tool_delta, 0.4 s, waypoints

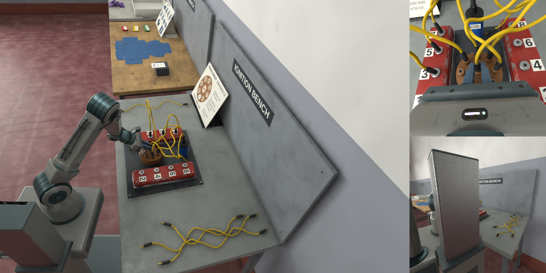R -219 1081 969, 73 65 21, 27 1 -96, 14. Base. Camera 1210, 6 71 71, 100 -9 0

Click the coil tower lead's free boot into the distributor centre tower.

R487500510499497499486 B500500500
